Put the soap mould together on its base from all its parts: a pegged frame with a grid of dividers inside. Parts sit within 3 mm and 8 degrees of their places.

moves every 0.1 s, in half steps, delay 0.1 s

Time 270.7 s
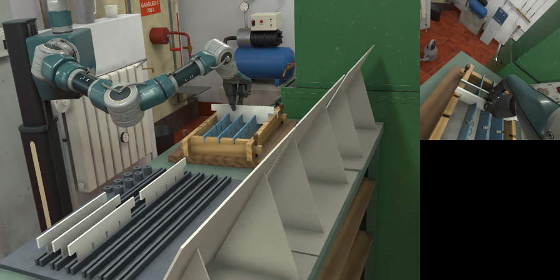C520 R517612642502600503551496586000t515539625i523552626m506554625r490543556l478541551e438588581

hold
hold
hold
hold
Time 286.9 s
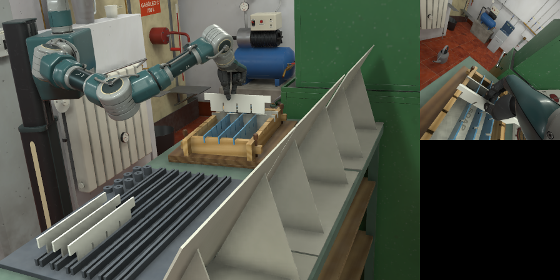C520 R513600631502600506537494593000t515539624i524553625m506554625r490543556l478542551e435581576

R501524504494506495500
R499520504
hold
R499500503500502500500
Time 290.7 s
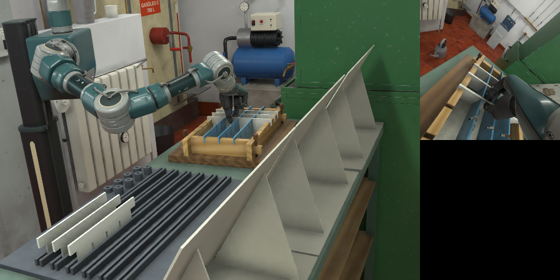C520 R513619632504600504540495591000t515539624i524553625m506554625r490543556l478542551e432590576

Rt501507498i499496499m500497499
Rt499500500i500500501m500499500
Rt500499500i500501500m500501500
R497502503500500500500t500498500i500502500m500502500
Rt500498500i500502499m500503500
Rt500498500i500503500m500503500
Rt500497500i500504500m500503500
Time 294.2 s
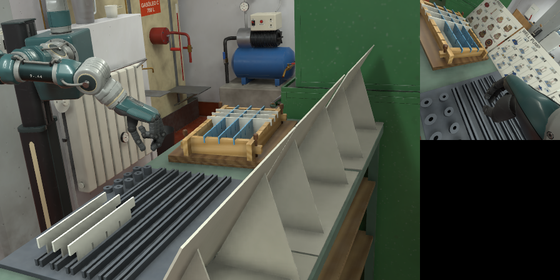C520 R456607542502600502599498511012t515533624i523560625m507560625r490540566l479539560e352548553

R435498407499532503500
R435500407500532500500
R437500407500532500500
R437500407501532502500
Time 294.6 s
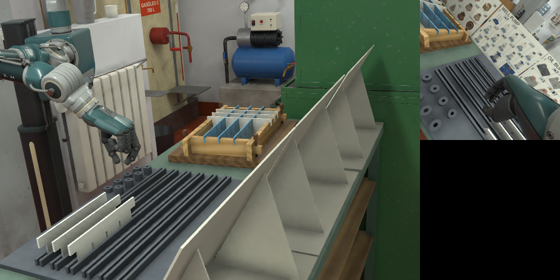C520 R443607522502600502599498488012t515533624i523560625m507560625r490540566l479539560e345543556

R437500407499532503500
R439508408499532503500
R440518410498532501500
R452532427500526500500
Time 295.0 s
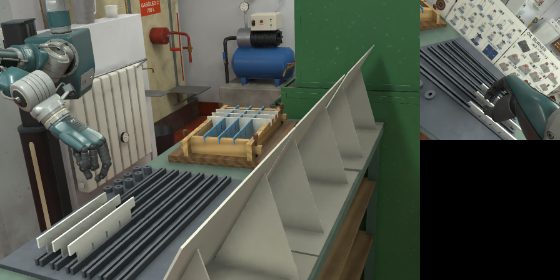C520 R432607504501600502595500468012t515533624i523560625m507560625r490540566l479539560e343542557

R469544455500516500500
R488542481499508503500
hold
R499504503
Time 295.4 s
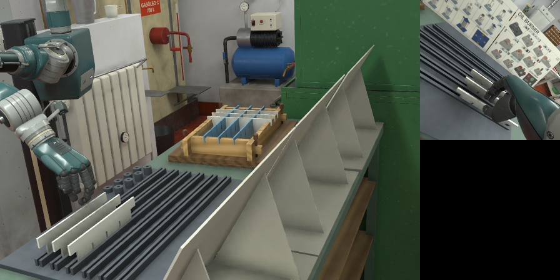C520 R424616493500600502590500456012t515533624i523560625m507560625r490540566l479539560e344545556

hold
hold
R501512502
R501526502499500498500
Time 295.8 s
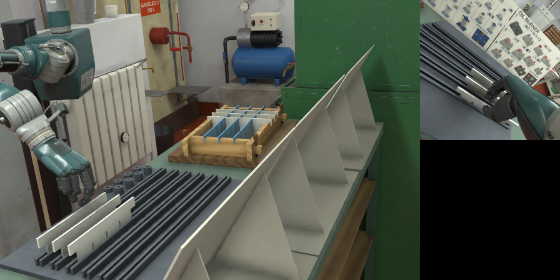C520 R424616493500600501590500456012t515533624i523560625m507560625r490540566l479539560e344545556

R503532503
R501530502497500499500
R501518502
hold
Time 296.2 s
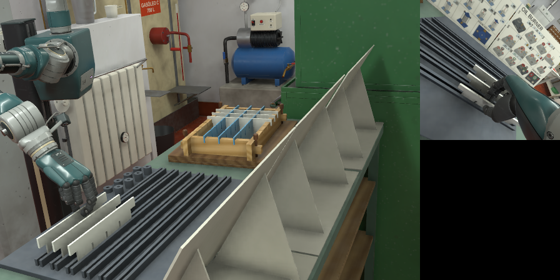C520 R424623493501600500590499456012t515533624i523560625m507560625r490540566l479539560e345547555

R499498504500500500500
Rt500503500i500498500m500497500
Rt500505500i500495500m500495500
R501498502t500505500
Rt500505500i500495500m500495500
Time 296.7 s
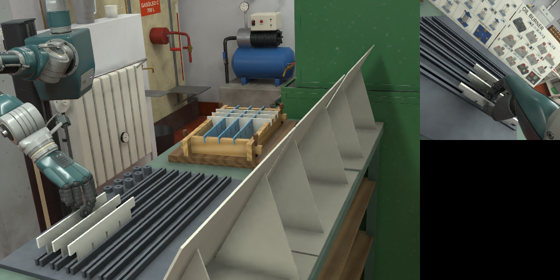C520 R424623493501600500590499456005t515537624i523557625m507556625r490540566l479539560e345547555

Rt500505500i500495500m500495500
Rt500500499i500495500m500499500
Rt500505498i500499499m499498498
Rt501511496i499497498m499496497r500500498l500501498
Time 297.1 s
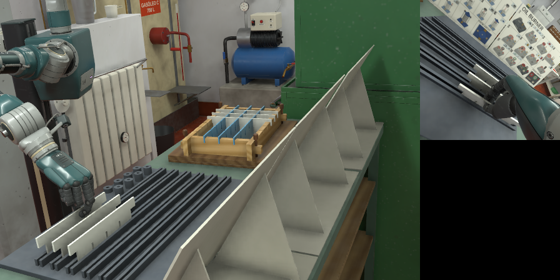C520 R425623493501600500590499456002t515537625i524553626m507554626r490540566l479539560e345547555

Rt502517494i498496497m499494496r500500497l501500497
Ri498494497
Rt502514495m499493497r500500497l501500497
Rr500500497
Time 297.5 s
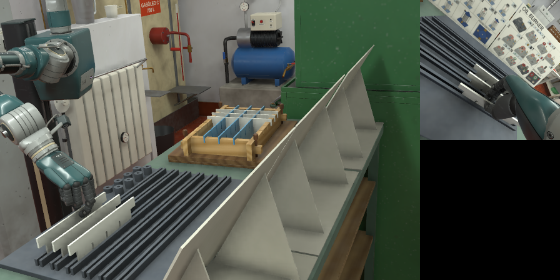C520 R425623493501600500590499456000t515540624i523554625m506554625r490540563l479539557e345547555

Rl500500498
Rm500493497r500500497l500500498
hold
R499494503r500501497l500501498
R499472503
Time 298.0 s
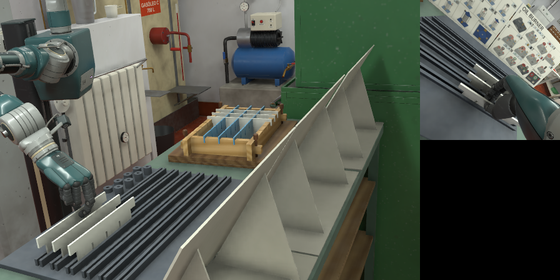C520 R425623493501600500590499456000t515540624i523554625m506554625r490540560l479539554e345547555

R499442503
R499412504t501513495i499494498r500501498l500501498e494476508
R504398511500498500500
R519404534500488500500
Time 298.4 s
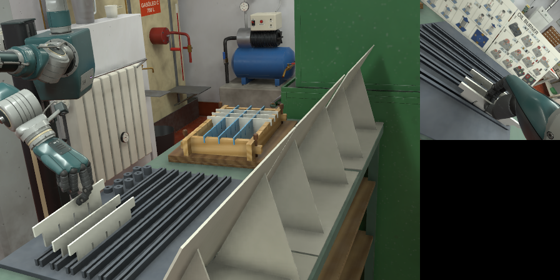C520 R425615493501600500590499456000t515540624i523554625m506554625r490541558l479540553e343544557

R538424559500480500500r499501499l500501499
R551452580500472500500
R558474591502466499500
R562490596501464497500
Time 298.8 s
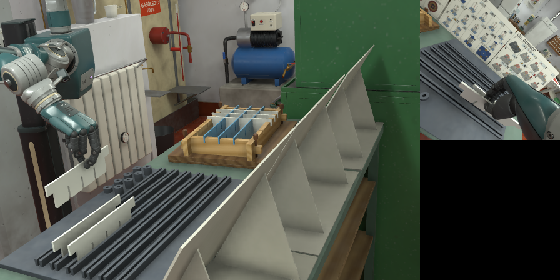C520 R431597503501600500594499467000t515540624i523554625m506554625r490542556l478542551e342539559

R564496595501464497500
R564500597500466500500
R564500597500466500500
R562500598501464497500
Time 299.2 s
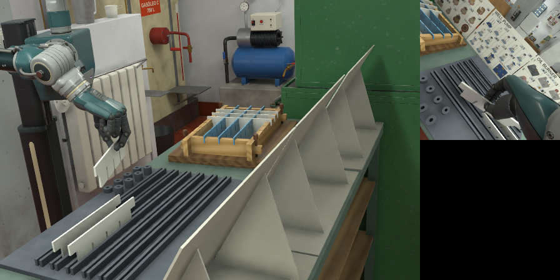C520 R444596522502600501600498492000t515540624i523554625m506554625r490542556l478542550e344542557

R562498596501464497500
R562498596501464497500
R562500596502466499500
R562500596500466500500
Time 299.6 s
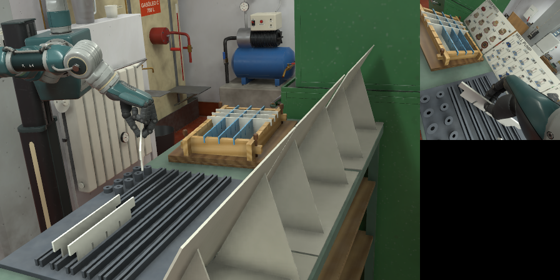C520 R457596542502600502598497517000t515540624i523554625m506554625r490542556l478542550e352548553

R562498596500466500500
R562498598501464497500
R562498598501464497500
R562500596501466497500
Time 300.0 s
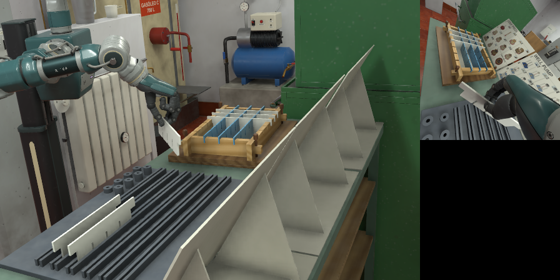C520 R469596561502600503591497541000t515540624i523554625m506554625r490542556l478542550e366560549

R562498596502466499500
R560498596502466499500
R561498598499464498500
R560500596499464498500
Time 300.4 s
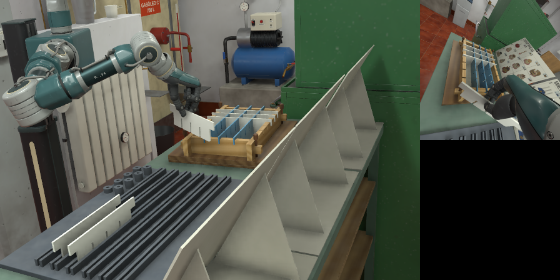C520 R481596578502600504580496560000t515540624i523554625m506554625r490542556l478542550e388575550

R561500598499466498500
R561500598500466500500
R560498596499466498500
R560502596501464497500e596504558
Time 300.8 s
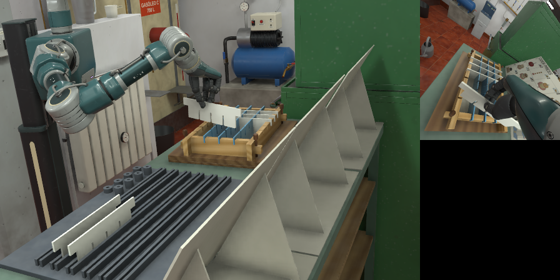C520 R493596598502600504563495577000t515540624i523554625m506554625r490542556l478542550e411582558

R559508593501466497500
R547518575499474498500
R532524553499482498500
R513518527500490500500
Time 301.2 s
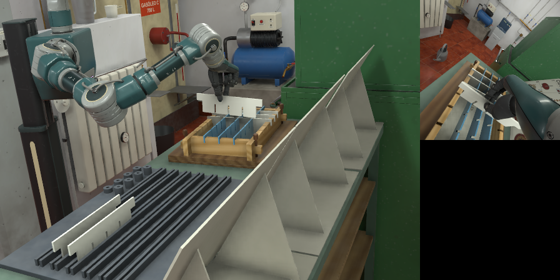C520 R507598619502600505541495591000t515540624i523554625m506554625r490542556l478542550e428583570

hold
hold
hold
R499512503502498493500t500512496i499493497r500501500
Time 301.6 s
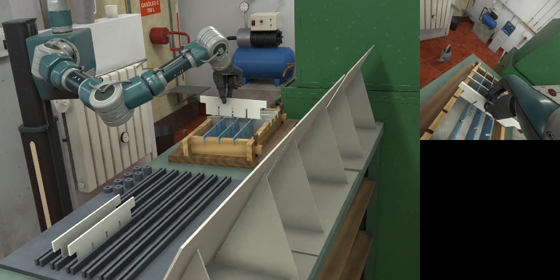C520 R509600622501600505537495593000t515540624i523554625m506554625r490542556l478542550e431584573

R501524502502496487500
R498520501
hold
hold
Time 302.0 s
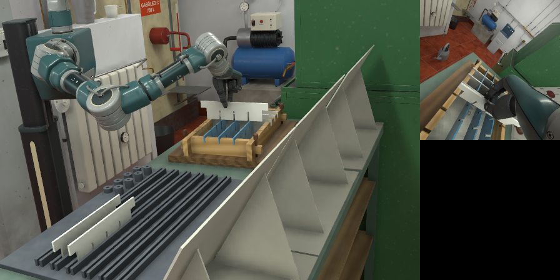C520 R509604622507600506535492593000t514539624i524554625m506554625r490543556l478542550e429587572

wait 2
R499498503
R499498504497502499500
R497500505496506499500
R497504505
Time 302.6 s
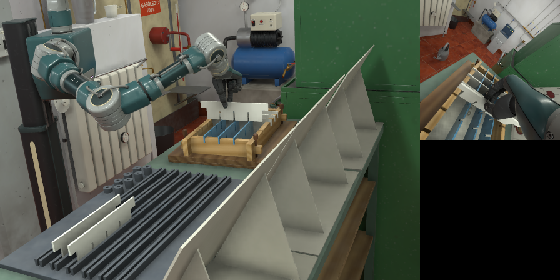C520 R509604622507600506535492593000t514539624i524554625m506554625r490543556l478542550e429587572

R499508503
R499510503
R499512503
R497512503
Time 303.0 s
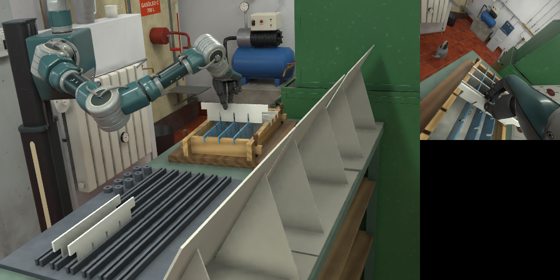C520 R509605622507600504537493593000t514539624i524554625m506554625r490543556l478542550e428587572

R497512503
R496510501
R498510501
R499510503
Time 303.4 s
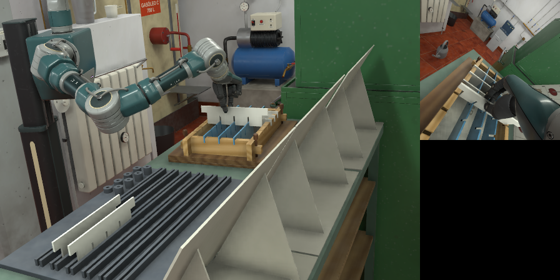C520 R509608622507600504537493593000t514539624i524554625m506554625r490543556l478542550e428589571

R499510503
R499510503
R499512503
R499512503t501513495m499492496
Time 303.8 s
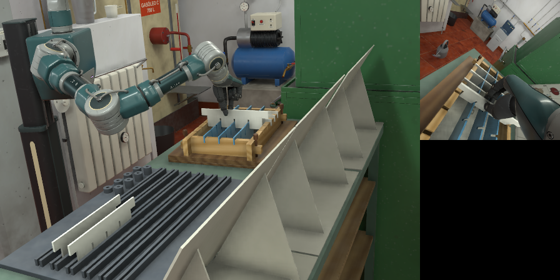C520 R509610622507600505537493593000t514539624i524554625m506554625r490543556l478542550e427590571

R497512503
R497510503
R498510501
R498510501
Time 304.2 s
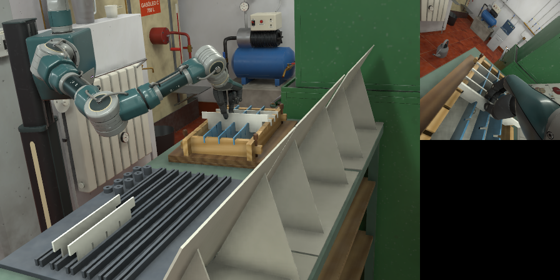C520 R509613622507600505537493593000t514540624i524554625m506554625r490543556l478542550e426591571

R499510503
R499510503
R499512503
R497512503
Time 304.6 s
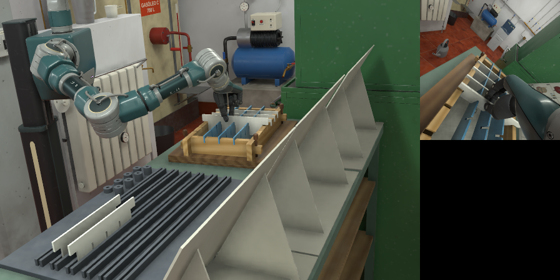C520 R509615622507600504537493593000t514540624i524554625m506554625r490543556l478542550e426592572

R497510503
R497510503
R499510503
R499512503
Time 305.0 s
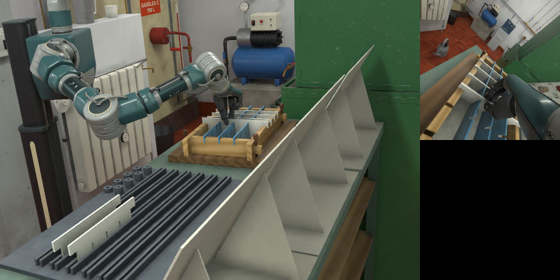C520 R509618622507600505537493593000t514539624i524554625m506554625r490543556l478542550e425593572

R499510503
hold
R499502503
hold
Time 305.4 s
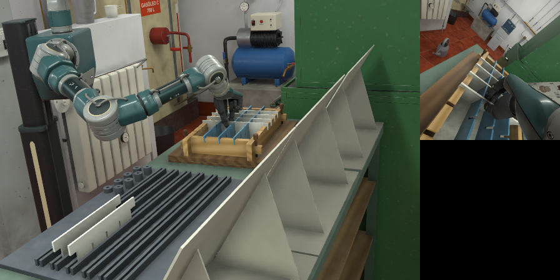C520 R509619622507600505537493593000t514539624i524554625m506554625r490543556l478542550e425594572

R499498503
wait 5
Rt501512496
Rt501506498i499497499m500496498
Rt500499500i500501500m500501500
hold
Rt500499500i500502500m500502500
Rt500498500i500502500m500502500
Rt500497500i500503500m500503500
Rt500497500m500503500
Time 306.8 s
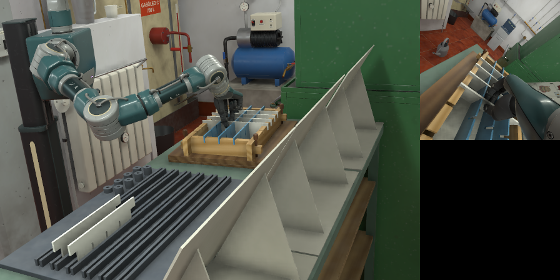C520 R509619622507600505537493593005t514536624i524556625m506556625r490543556l478542550e425594572

Ri500502500m500503500r500499502l500499501
Ri500502500r500498506l501498505
Rm500502500r500499505l500498504
Ri500502501r500499503l501499506
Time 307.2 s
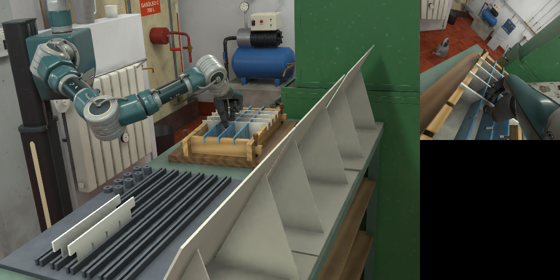C520 R509619622507600505537493593010t514534624i524559625m506559625r490541559l478540553e425594572

Rr500498504
R496482501l501499504
R496456501l500500502
R486438481500508500500r500500502
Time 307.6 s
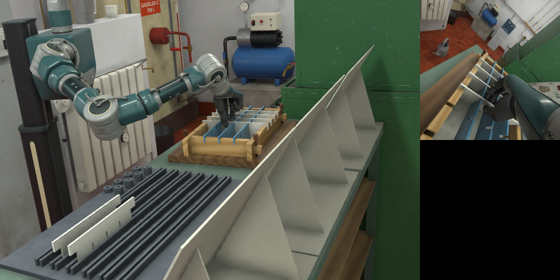C520 R509617622507600505537493593011t514534624i524560626m506560625r490539564l479539558e425593572

R467438450500520500500l500500501
R451454419501530502500r500501501
R441474407501534502500r500501501
R441488406501534502500
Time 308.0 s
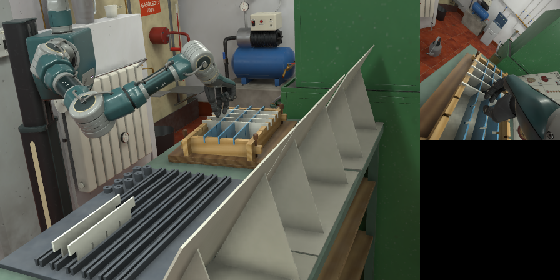C520 R502607610507600504551493586012t514534624i524560626m506560625r490540566l478539560e419589565

R440496404501536502500
R442498403501536502500
R442498403499536503500e397456459
R440498404499534503500e401442466
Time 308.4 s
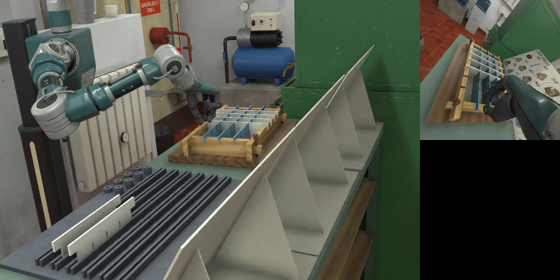C520 R491606590507600503571493571012t514534624i524560626m506560625r490540566l478539560e399584554

R440498404501534502500
R440498404501536502500
R442498403501536502500
R442498403501534502500
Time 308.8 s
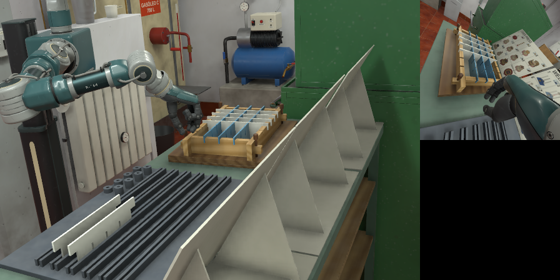C520 R479606569506600502586494551012t514534624i524560626m506560625r490540566l478539560e378571548

R442498403501534502500
R440498404501536502500
R440498404501536502500
R440498404501536502500
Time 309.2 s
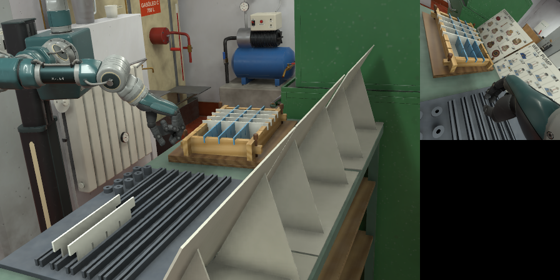C520 R467606549504600501596495527012t514534624i524560626m506560625r490540566l478539560e363553550

R442498403499536503500
R442498403499536503500
R441498406501534502500
R441498406501534502500
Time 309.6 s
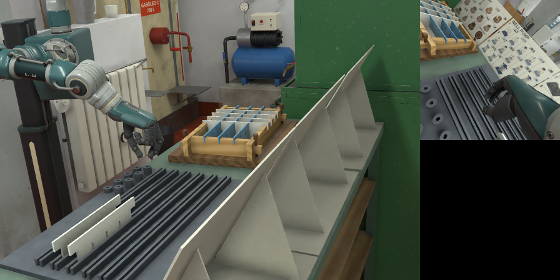C520 R455606528503600501600497502012t514534624i524560626m506560625r490540566l478539560e355543553

R440498404501536502500
R440500404501536502500
R442502403501536502500
R443508405499536503500
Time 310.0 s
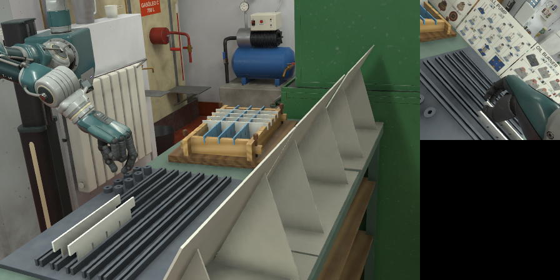C520 R443606508502600501597498477012t514534624i524560626m506560625r490540566l478539560e351540555

R446520408499534503500
R456534428499526503500
R473546456500516500500
R488538483498508501500
